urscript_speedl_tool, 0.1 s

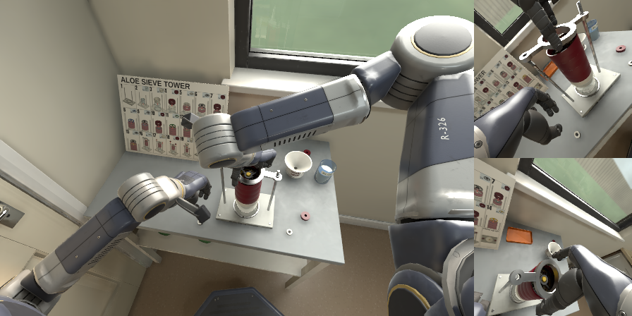R 31 437 315, -1 100 2, 64 -1 77, 96, tips 14 -8 124, 24 102 125, 6 105 125, -10 42 60, -21 39 54. L -107 549 278, 0 100 0, -42 0 -91, 22, tips 15 -28 124, 24 -65 125, 7 -65 125, -10 -40 66, -22 -39 60. Base. Head -5 52. Camera 683, 0 78 62, 100 0 0

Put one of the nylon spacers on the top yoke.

speedl(in_tool([0.000, 0.004, -0.008, 0.00, 0.00, 0.00]), a=5) # right
rq_move(0) # right
set_thumb([0.000, 0.000, 0.000]) # right
set_index([-0.001, -0.017, 0.000]) # right
set_middle([0.000, -0.011, -0.001]) # right
set_ring([0.000, -0.011, 0.002]) # right
set_little([0.000, 0.000, 0.000]) # right
speedl(in_tool([0.000, 0.000, 0.000, 0.00, 0.00, 0.00]), a=5) # left
rq_move(197) # left
set_thumb([0.000, 0.000, 0.000]) # left
set_index([0.000, 0.000, 0.000]) # left
set_middle([0.000, 0.000, 0.000]) # left
set_ring([0.000, 0.000, 0.000]) # left
set_little([0.000, 0.000, 0.000]) # left
set_base([0.000, 0.000, 0.00])
set_head([0.00, 0.00])
